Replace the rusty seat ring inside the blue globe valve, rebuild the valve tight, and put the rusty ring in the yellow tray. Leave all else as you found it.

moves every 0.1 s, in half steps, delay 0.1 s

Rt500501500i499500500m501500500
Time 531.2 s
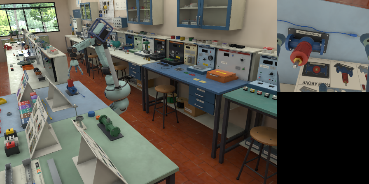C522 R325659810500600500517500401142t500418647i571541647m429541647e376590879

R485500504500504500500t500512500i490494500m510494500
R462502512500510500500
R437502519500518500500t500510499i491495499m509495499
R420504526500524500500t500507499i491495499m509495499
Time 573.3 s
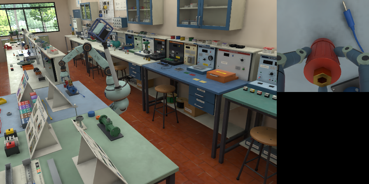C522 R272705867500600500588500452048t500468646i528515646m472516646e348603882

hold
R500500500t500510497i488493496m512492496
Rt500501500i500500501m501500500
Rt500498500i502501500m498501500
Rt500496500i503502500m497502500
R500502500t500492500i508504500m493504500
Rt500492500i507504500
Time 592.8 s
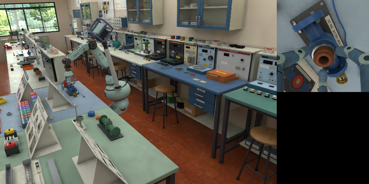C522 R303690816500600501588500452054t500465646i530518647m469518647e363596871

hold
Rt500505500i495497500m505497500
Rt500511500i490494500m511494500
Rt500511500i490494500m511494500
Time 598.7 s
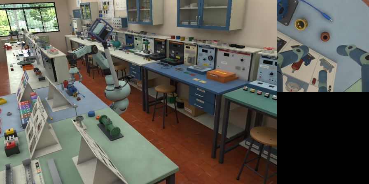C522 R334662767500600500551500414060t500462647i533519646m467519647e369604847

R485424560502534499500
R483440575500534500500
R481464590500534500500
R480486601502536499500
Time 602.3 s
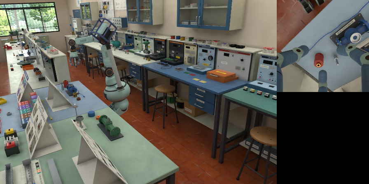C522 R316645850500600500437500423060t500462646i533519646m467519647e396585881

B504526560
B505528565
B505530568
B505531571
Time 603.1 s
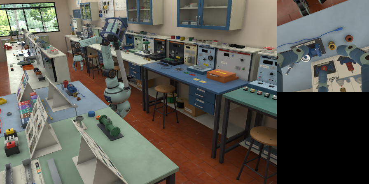C522 R342645798500600500473500404060t500462646i533519646m467519647e404585858

B506536583
B505537585
B505538585
B506538585
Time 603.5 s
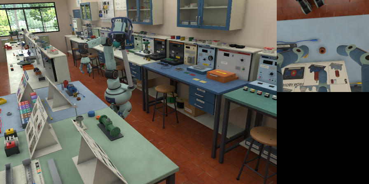C522 R372646769500600501501501400060t500462646i533519646m467519647e416585843

B506538586
B505537585
B505536583
B505536583
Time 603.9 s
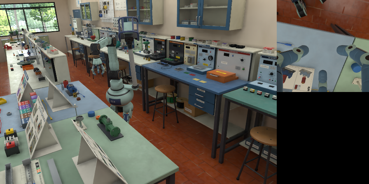C522 R402646753500600501524501403060t500462646i533519646m467519647e425585836

B506536581
B506535578
B505533576
B505532575
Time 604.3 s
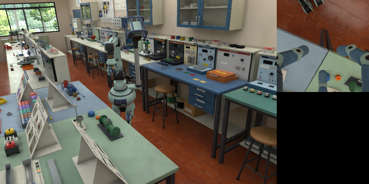C522 R436646744500600501547501412060t500462646i533519646m467519647e439585830

B505531571
B505530567
B505528564
B504526560
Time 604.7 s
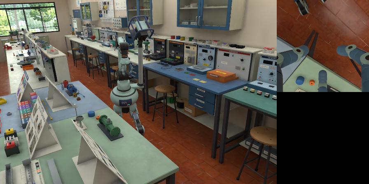C522 R468646743500600500565500424060t500462646i533519646m467519647e452585828

B504524555
B504522551
B504520546
B503518541
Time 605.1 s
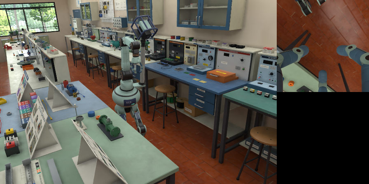C522 R492645748500600500577500436060t500462646i533519646m467519647e462585828

B503516535
B503513530
B502510524
B502508519
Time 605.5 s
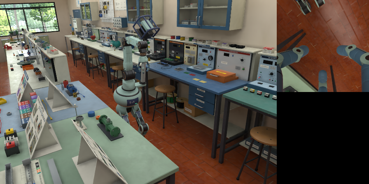C522 R508645753500600500583500445060t500462646i533519646m467519647e469585829

B501506513
B501503507
hold
hold
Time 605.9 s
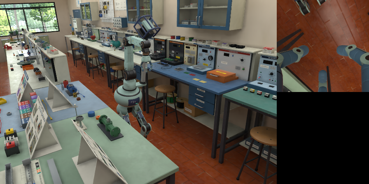C522 R513645755500600500586500448060t500462646i533519646m467519647e471585830

hold
hold
hold
B502500500
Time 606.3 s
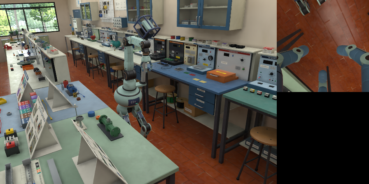C522 R513645755500600500586500448060t500462646i533519646m467519647e471585830

B506500500
B511500500
B516500500
B522500501
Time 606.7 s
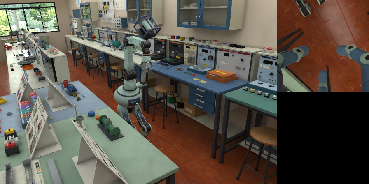C522 R514645753500600500586500448060t500462646i533519646m467519647e472585828

B526500501
B530501501
B534501500
B539500500
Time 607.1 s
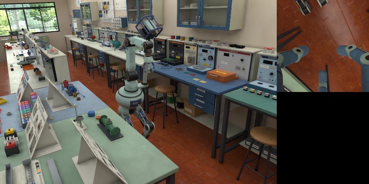C522 R520645743500600500586500449060t500462646i533519646m467519647e477585818

B543500501
B546500501
B550501501
B554501501
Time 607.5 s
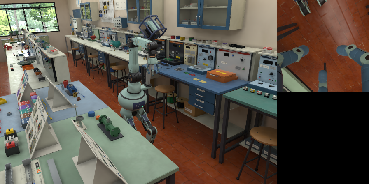C522 R529645727500600500586500449060t500462646i533519646m467519647e486585802

B557501501
B561500501
B564500501
B565501501
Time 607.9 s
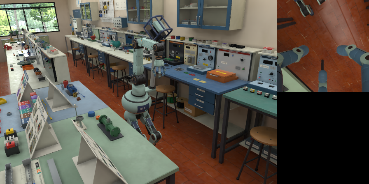C522 R541645706500600500586500449060t500462646i533519646m467519647e499585781

B568501501
B570501502
B571501502
B573501501
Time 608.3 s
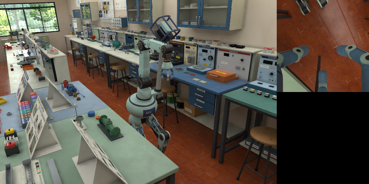C522 R556645681500600500586500449060t500462646i533519646m467519647e513585755

B573501501
B575501501
B574500502
B575500502
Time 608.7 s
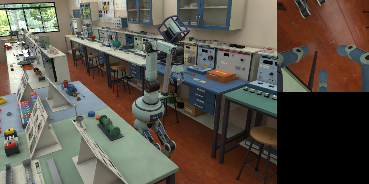C522 R573646653500600500586500450060t500462646i533519646m467519647e529585727

B575501501
B574501501
B573501501
B572501501
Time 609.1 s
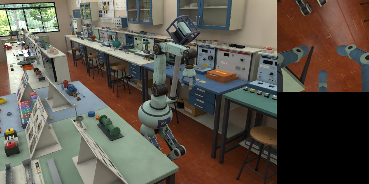C522 R590646625500600500587500450060t500462646i533519646m467519647e546585699

B570501501
B568501502
B567501502
B565500501
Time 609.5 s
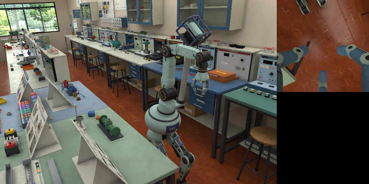C522 R605645599500600500587500450060t500462646i533519646m467519647e561585673

B561500501
B558501501
B555501501
B551500501
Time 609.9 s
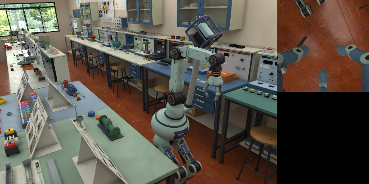C522 R619645575500600500587500451060t500462646i533519646m467519647e575585649

B548500501
B544500501
B540501501
B536501500
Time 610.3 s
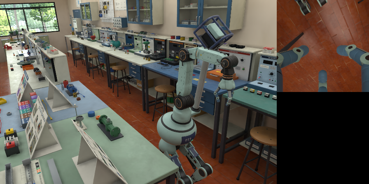C522 R631646557500600500587500451060t500462646i533519646m467519647e586585631

B532500500
B527500500
B523500501
B518500501
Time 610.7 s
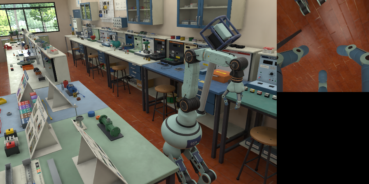C522 R638646545500600500587500451060t500462646i533519646m467519647e593585619

B513500500
B508500500
hold
B502500499
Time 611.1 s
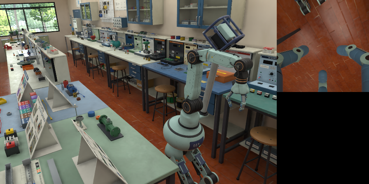C522 R641646540500600500587500451060t500462646i533519646m467519647e597585613

B505500497
B508500495
B512500493
B515500491
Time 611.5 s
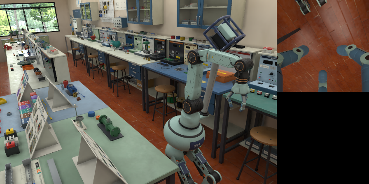C522 R641645538500600500587500451060t500462646i533519646m467519647e597585612

B519500489
B522500487
B525500485
B528500483
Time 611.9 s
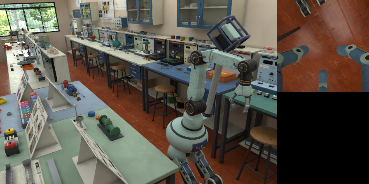C522 R643645530500600500585500448060t500462646i533519646m467519647e601585605

B531499481
B535499480
B538499478
B540499476
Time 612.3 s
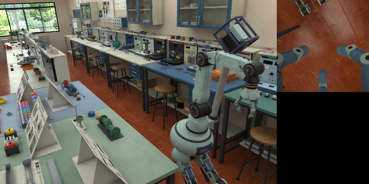C522 R645645516500600500582500443060t500462646i533519646m467519647e608585593

B543499474
B546499472
B549499470
B551499469
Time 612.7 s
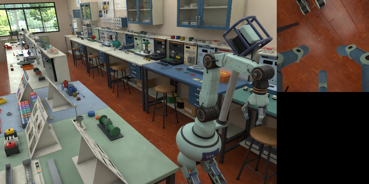C522 R646645496500600500577500437060t500462646i533519646m467519647e615585576

B554498468
B556498466
B559498464
B561498463
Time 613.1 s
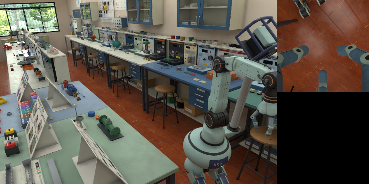C522 R646645471500600500571500429060t500462646i533519646m467519647e623585554

B563498463
B565498461
B567498459
B568497459
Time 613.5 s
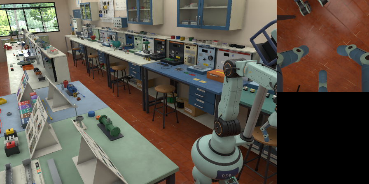C522 R642645442500600500562500422060t500462646i533519646m467519647e629585527

B569497459
B570497458
B572497456
B573497456
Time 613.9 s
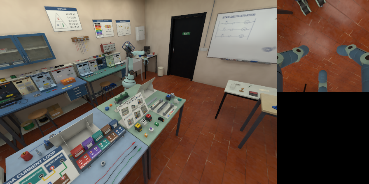C531 R535689881500600500565500576060t500462646i533519646m467519647e454629852

B575497455
B575497455
B576497454
B576497454
